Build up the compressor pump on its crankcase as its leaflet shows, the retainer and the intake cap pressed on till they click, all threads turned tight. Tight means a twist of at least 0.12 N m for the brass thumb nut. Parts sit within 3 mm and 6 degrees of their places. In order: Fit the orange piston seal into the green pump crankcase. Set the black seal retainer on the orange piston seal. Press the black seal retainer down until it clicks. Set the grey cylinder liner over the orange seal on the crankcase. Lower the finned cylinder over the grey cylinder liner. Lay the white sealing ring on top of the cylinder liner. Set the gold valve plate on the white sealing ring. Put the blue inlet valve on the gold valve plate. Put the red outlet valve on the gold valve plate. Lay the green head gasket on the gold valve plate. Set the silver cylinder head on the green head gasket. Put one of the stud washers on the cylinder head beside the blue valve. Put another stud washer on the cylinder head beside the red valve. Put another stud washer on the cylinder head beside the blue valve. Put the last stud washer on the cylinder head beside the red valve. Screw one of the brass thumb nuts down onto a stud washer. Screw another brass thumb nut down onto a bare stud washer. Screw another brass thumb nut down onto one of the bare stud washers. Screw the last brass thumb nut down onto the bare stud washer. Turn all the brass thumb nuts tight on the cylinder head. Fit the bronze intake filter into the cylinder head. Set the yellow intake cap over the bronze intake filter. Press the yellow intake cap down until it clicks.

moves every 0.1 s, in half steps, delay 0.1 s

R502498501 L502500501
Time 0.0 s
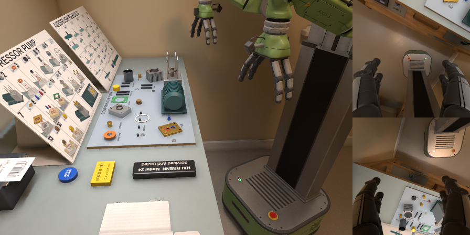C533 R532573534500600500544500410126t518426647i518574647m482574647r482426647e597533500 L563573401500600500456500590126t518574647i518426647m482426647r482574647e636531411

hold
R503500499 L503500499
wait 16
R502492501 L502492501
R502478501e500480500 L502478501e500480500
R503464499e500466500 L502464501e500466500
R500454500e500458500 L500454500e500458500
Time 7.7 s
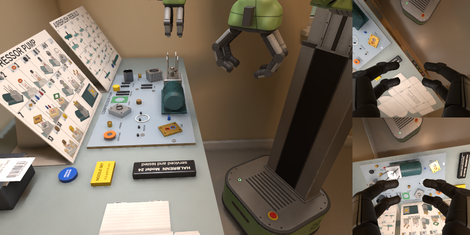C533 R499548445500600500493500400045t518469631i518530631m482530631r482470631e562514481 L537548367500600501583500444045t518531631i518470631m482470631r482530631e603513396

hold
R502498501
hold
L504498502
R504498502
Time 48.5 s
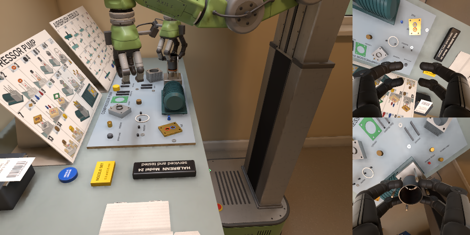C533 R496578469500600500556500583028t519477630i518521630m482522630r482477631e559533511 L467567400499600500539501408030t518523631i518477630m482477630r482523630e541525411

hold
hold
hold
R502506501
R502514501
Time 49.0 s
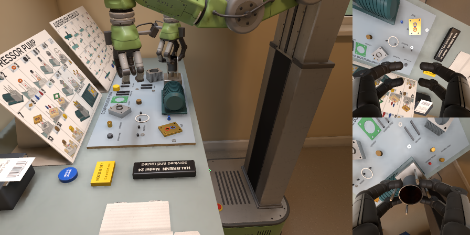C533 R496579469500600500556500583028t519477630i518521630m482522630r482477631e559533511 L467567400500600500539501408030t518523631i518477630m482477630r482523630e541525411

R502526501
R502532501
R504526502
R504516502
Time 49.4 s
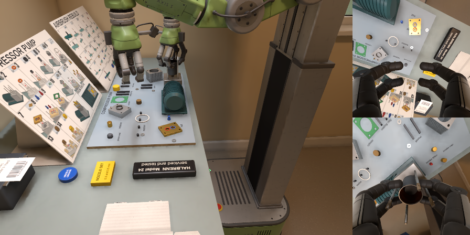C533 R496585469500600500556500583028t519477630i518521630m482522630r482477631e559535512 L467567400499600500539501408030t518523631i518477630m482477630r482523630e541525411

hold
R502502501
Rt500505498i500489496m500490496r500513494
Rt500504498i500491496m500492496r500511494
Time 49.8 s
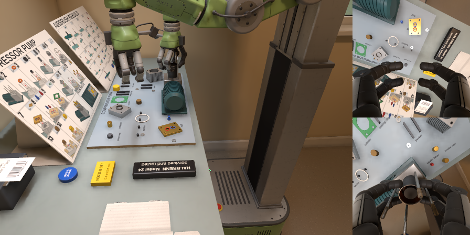C533 R496587469500600499556500583028t519477630i518521631m482522630r482477631e560536512 L467567400500600500539501408030t518523631i518477630m482477630r482523630e541525411

Rt500503499i500493497m500494497r500509496
Rt500501500i500498499m500498499r500503499
R502496501t500499500i500501500m500501500r500499500
Rt500498500
Rt500497500i500502500m500502500r500498500
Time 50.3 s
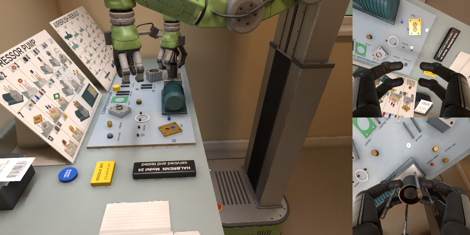C533 R496586469500600499556500583029t519476631i518522631m482523630r482476631e560536512 L467567400500600500539501408030t518523631i518477630m482477630r482523630e541525411

Rt500497500i500503500m500503500r500497500
Rt500495500i500507500m500506500r500495500
Rt500497500i500506500r500496500
Rr500498500
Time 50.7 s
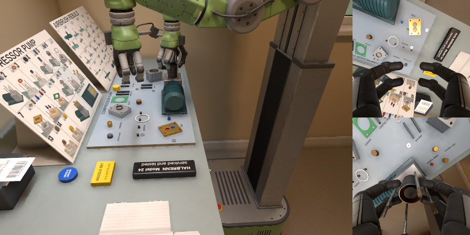C533 R496586469500600499556500583038t519472631i518526631m482527631r482472631e560536512 L467567400499600500539501408030t518523631i518477630m482477630r482523630e541525411

hold
R502496501t500499500i500501500m500501500r500499500
R502484501t500495503i500506504m500506504r500494504
R502468501t500491509i500512512m500512512r500488512
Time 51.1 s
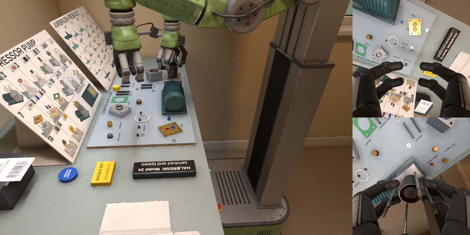C533 R496586469500600499556500583043t519470631i518529631m482529631r482471631e559535512 L467567400500600500539501408030t518523631i518477630m482477630r482523630e541525411

R503446499t500485516i500515515m500514515r500485515
R502428501t500488512i500511511m500511511r500489511
R502418501
R500422506
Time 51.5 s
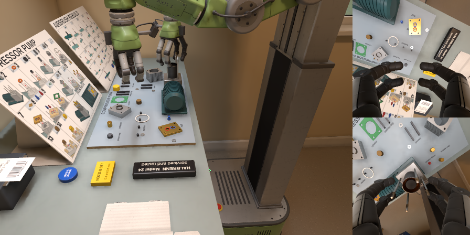C533 R496574469500600499556501583074t519455646i518545646m482545646r482454646e558529511 L467567400500600500539501408030t518523631i518477630m482477630r482523630e541525411

R484436532503508499500
R469458565501518498500
R457498588500526500500e496484509
R453536597500530500500
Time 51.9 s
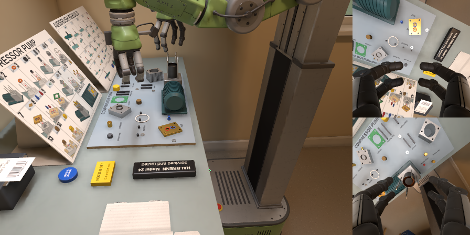C533 R491562477500600499563501578075t519454646i518546647m482546646r482454647e557523511 L467567400499600501539501408030t518523631i518477630m482477630r482523630e541525411

R454564596502532501500
R456578590502532501500
R458584586502532501500
R458586585502532501500
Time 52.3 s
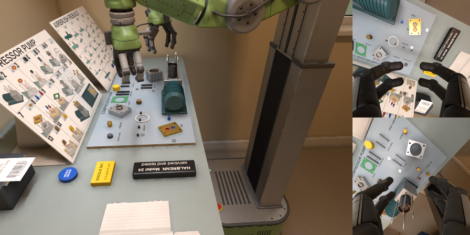C533 R481576497501600499579500562075t519454646i518546647m482546646r482454647e554530513 L467567400499600500539501408030t518523631i518477630m482477630r482523630e541525411

R464586576501528503500
R472582562501522503500
R483566536501514503500
R494546515
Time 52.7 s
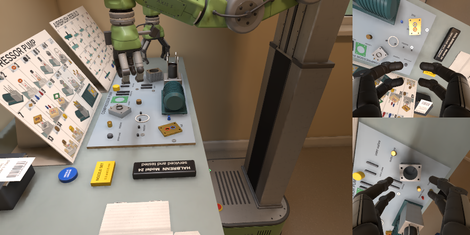C533 R474593511501600499589499546075t519454646i518546647m482546646r482454647e550536514 L467567400499600500539501408030t518523631i518477630m482477630r482523630e541525411

R499522502
R503506499
R503500499
hold
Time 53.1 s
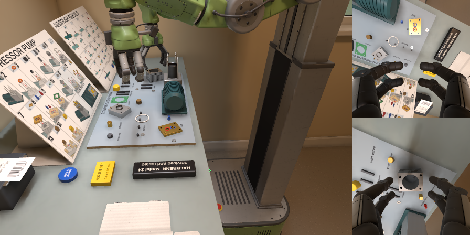C533 R474597512500600500589500545075t519454646i518546647m482546646r482454647e551537514 L467567400499600500539501408030t518523631i518477630m482477630r482523630e541525411

hold
hold
hold
R501506498
R501516498
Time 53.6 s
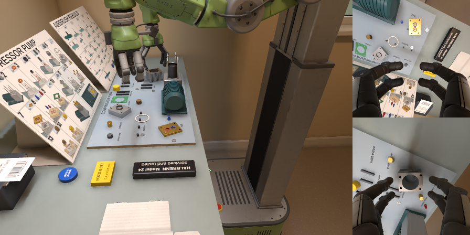C533 R473598512500600500589500545075t519454646i518546647m482546646r482454647e551537514 L467567400500600500539501408030t518523631i518477630m482477630r482523630e541525411

R500526500
R498534499
R500536500
R502534501
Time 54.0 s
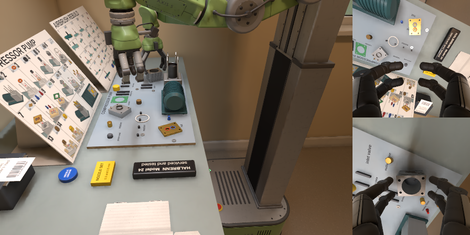C533 R473605512501600500589499545075t519454646i518546647m482546646r482454647e550539514 L467567400499600500539501408030t518523631i518477630m482477630r482523630e541525411

R502524501
R503516499
hold
R502502501
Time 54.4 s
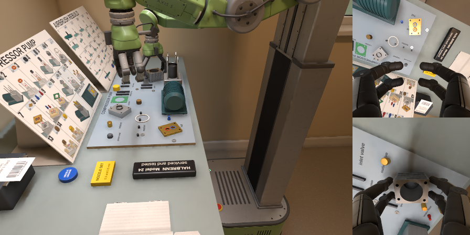C533 R473609512500600500589500545075t519454646i518546647m482546646r482454647e550540514 L467567400499600500539501408030t518523631i518477630m482477630r482523630e541525411

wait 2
Rt500503498i500497499m500497498r500503499
Rt500505495i500495496m500495495r500505496
Rt500506493i500495495m500494493r500505495
Rt500506493i500495493m500495493r500505493
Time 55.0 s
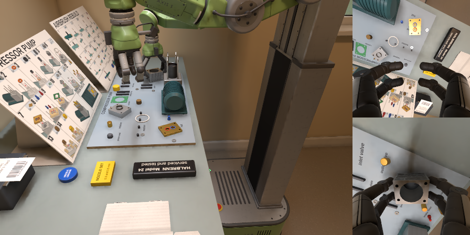C533 R473609512500600500589500545065t519459642i518541644m482541642r482459644e550540514 L467567400500600500539501408030t518523631i518477630m482477630r482523630e541525411

Rt500505494i500496493m500495493r500504493
Rt500503500i500497500m500497500r500503500
Rt500505503i500490502m500490501r500509502
Rt500510502i500483501m500484500r500516501
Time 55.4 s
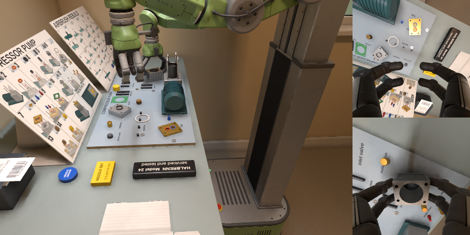C533 R473609512500600500589500545063t519461640i518540641m482539639r482461641e550540514 L467567400500600500539501408030t518523631i518477630m482477630r482523630e541525411

Rt500513500i500480498m500481498r500519498
Rt500513498m500482497
hold
Ri500482496m500482496
hold
R503498499
R503486499
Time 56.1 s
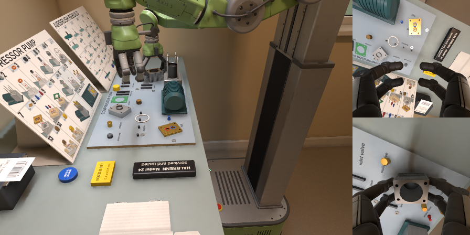C533 R473608512500600500589500545061t519462642i518538642m482538640r482461642e550540514 L467567400500600500539501408030t518523631i518477630m482477630r482523630e541525411

R503468497500506500500
R506438490500522500500
R512412477500544500500
R517396464500566500500
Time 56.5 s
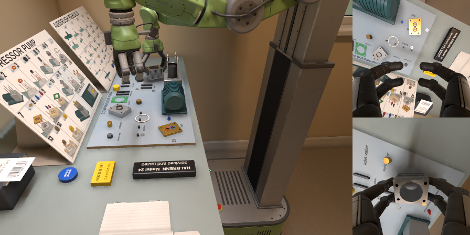C533 R474600510500600500593500536061t519462642i518538642m482538640r482461642e552538514 L467567400500600500539501408030t518523631i518477630m482477630r482523630e541525411

R521390455500584500500
R523386449501592498500
R524388447501594498500
R526394442498598499500
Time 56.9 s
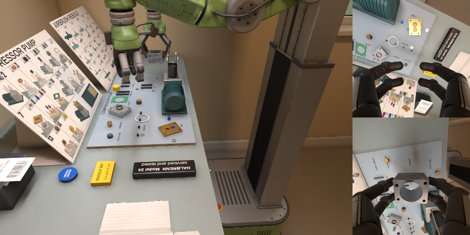C533 R478577501500600501597501477061t519462642i518538642m482538640r482461642e552533512 L467567400500600500539501408030t518523631i518477630m482477630r482523630e541525411

R532406433498600499500
R538426418498600499500
R545446408501600498500
R547468403501594498500
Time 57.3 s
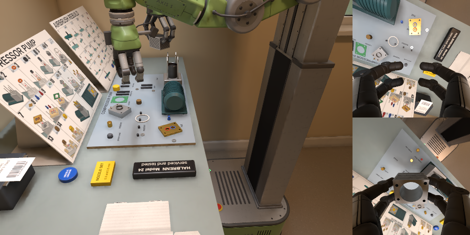C533 R485560486499600500559501419061t519462642i518538642m482538640r482461642e553524510 L467567400500600500539501408030t518523631i518477630m482477630r482523630e541525411

R545486408498582499500
R535496432498558499500
R522498457498538499500
R511498479498518499500
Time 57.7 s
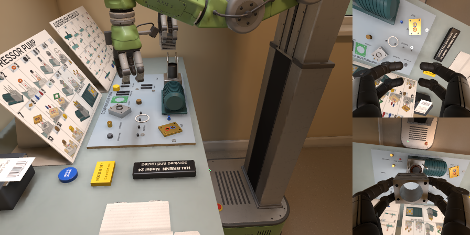C533 R493557470500600501511501401061t519462642i518538642m482538640r482461642e554522508 L467567400500600500539501408030t518523631i518477630m482477630r482523630e541525411

hold
hold
hold
hold
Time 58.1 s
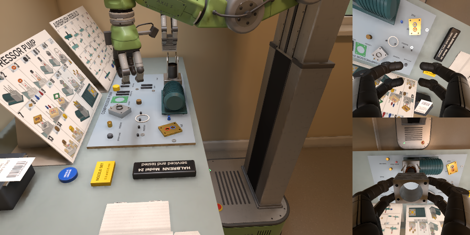C533 R494557468500600500506500400061t519462642i518538642m482538640r482461642e554522508 L467567400500600500539501408030t518523631i518477630m482477630r482523630e541525411

Rt500513497m500482497
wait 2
R510506502
R518514503
R518522503e512510507
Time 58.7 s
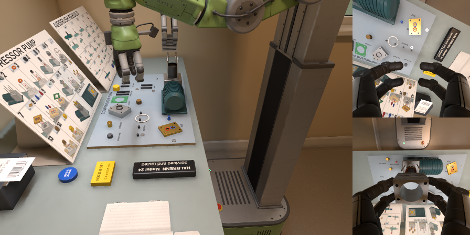C533 R495558468500600500507500400061t519462642i518538642m482538641r482461642e555524508 L467567400500600500539501408030t518523631i518477630m482477630r482523630e541525411

R512528503503498499500e510504506
R506524502e505504504
R502518501500500500500e504506502
hold
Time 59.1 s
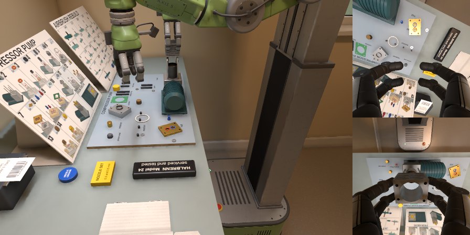C533 R496563469501600501507501400061t519462642i518538642m482538641r482461642e556525509 L467567400499600500539501408030t518523631i518477630m482477630r482523630e541525411

hold
hold
R504498502
hold
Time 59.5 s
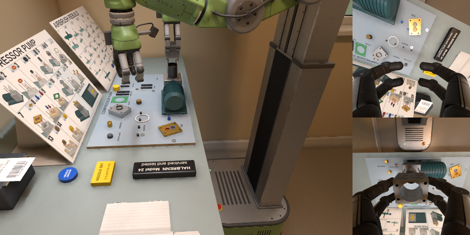C533 R496564468501600501507501400061t519462642i518538642m482538641r482461642e557525510 L467567400500600500539501408030t518523631i518477630m482477630r482523630e541525411

hold
R502514501
R502528501e505510504
R502538501e507510505
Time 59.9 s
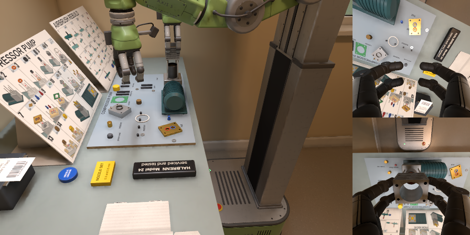C533 R496567468501600501507501400061t519462642i518538642m482538641r482461642e557526510 L467567400500600500539501408030t518523631i518477630m482477630r482523630e541525411

R502540501e505518504 Le498498499
R502538501
R502534501
R502542501
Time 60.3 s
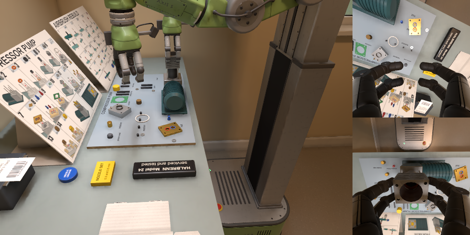C533 R496576469501600501507501400061t519462642i518538642m482538641r482461642e558530510 L467567400499600500539501408030t518523631i518477630m482477630r482523630e541524411

R502552501
R502546501
R502530501
R504514502
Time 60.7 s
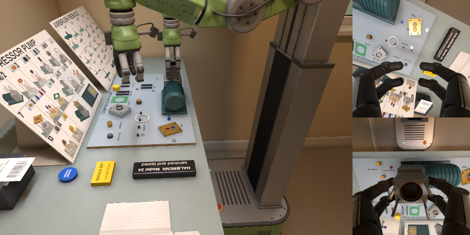C533 R496585468501600501507501400061t519462642i518538642m482538641r482461642e559535511 L467567400499600500539501408030t518523631i518477630m482477630r482523630e541524411

hold
R504500502
R502500501
Rt500510497i500487498m500487498r500514498
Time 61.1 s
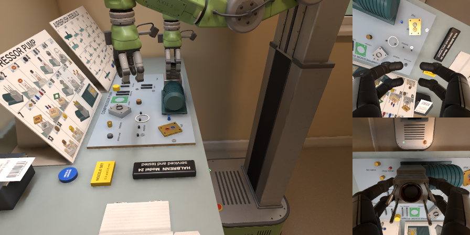C533 R496585468501600501507501400061t519461642i518539642m482538641r482461642e559535511 L467567400499600500539501408030t518523631i518477630m482477630r482523630e541524411

Rt500503500i500495500m500495500r500505500
R502498501t500500501i500500501m500500501r500500501
Rt500499502i500501502m500501502r500499502
Rt500499503i500502503m500502503r500499503
Rt500499503i500501503m500501503r500499503
hold
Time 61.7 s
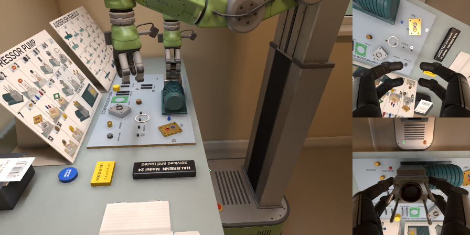C533 R496585468501600501507501400066t519459645i518541645m482541644r482459645e559535511 L467567400500600500539501408030t518523631i518477630m482477630r482523630e541524411

R502496501i500499500m500500502r500501500 L501500503500502500500t500502500i500498500m500498500r500503500
R502484501t500499500i500500499m500501501r500500499 L501506507500510500500t500508500i500492500m500492500r500508500
R502468501i500501499r500499499 L503514514500522500500t500509500i500491500m500491500r500509500
R502446501t500499500m500501500 L505530526500542500500
